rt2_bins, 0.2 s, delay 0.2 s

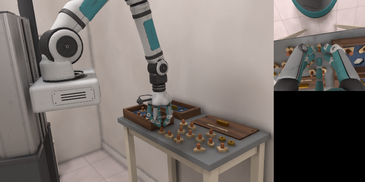R 432 158 56, 0 0 -100, 66 75 0, 27, tips 0 -22 147, 20 -7 146, 12 17 147, -13 17 147, -20 -7 146. Base. Camera 136 -840 463, 19 95 -24, 97 -21 -8

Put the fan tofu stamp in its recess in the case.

0 128 128 128 128 129 128 211 128 128 128 128 128 128 128 128 128 128 128 128 128 128 128 128 128 128
